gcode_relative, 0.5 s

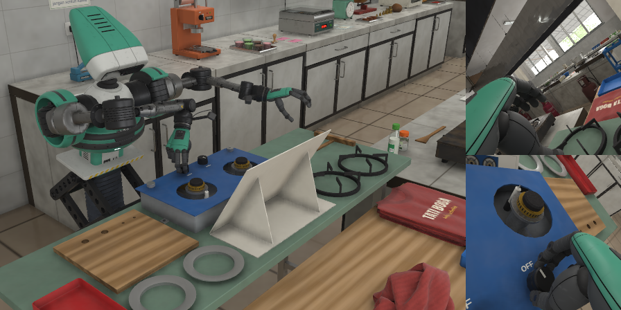R 363 74 92, 1 0 -100, 52 -86 0, 26, tips 13 23 124, 24 63 125, 6 66 123, -10 43 56, -22 41 51. L 543 514 227, 64 31 -71, -63 -33 -71, 73, tips 15 -3 125, 21 -91 126, 4 -91 125, -12 -91 122, -27 -91 108. Base. Camera 1598 -1089 872, -60 69 -40, 76 65 0

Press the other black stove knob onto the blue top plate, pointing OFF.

T1 G91 G1 X0.0 Y0.3 Z6.4 A0.0 B0.0 C0.0 S11.6
T2 G91 G1 X0.0 Y0.0 Z0.0 A0.0 B0.0 C0.0 S73.2
